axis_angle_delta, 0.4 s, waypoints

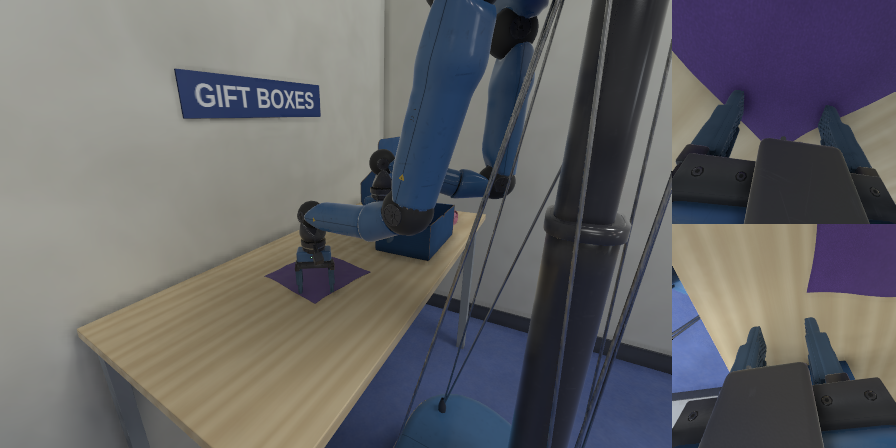R 347 -64 135, 0 0 -100, 100 3 0, 43. L 465 122 14, 1 0 -100, -81 -59 0, 80. Base. Camera -65 743 471, 56 -77 -31, -82 -57 -4

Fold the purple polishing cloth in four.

right position: 4.4 6.6 -2.8; rotation: 0.03 0.02 1.00 28.2
left position: -8.1 5.7 -0.3; rotation: 0.02 0.08 -1.00 5.0; gripper: 8.0
base: 0.0 0.0 0.0
